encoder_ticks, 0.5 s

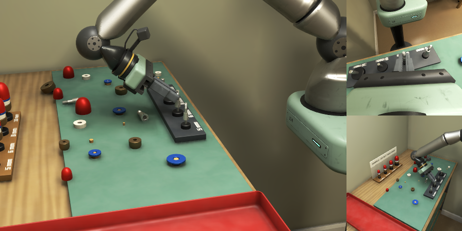R joints 23 49 26 87 -7 101 18, 451 -25 938, -79 16 -59, 20 98 0, 7. Torso joints 496. Camera 738 1160 1435, -22 -89 -41, -97 24 -1
2312,2603,2349,3033,1972,3203,2255,7,496

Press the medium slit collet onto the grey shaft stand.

2310,2612,2345,3032,1970,3195,2254,0,496
